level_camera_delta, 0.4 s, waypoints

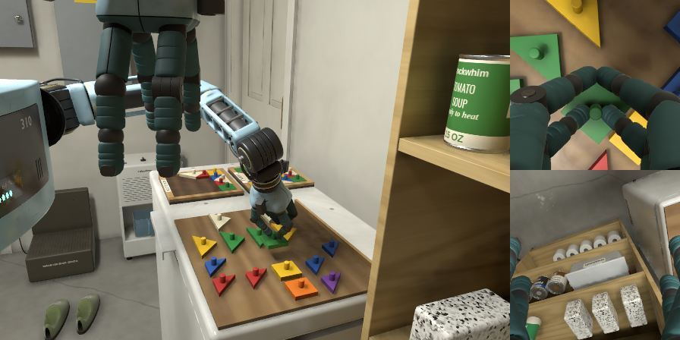R -76 75 305, 0 100 0, -3 0 100, 112, tips 19 -66 131, 19 66 131, -19 66 131, -19 -66 131. L 59 394 766, 20 90 37, 88 0 -48, 0, tips 19 8 131, 19 -5 131, -19 -11 131, -19 13 131. Base. Camera 473, 1 32 95, 100 -2 0

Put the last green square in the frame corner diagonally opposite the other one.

R500500501500500500500 L418479625499500500500t500497499i500505498m500506498r500494498 B500500500
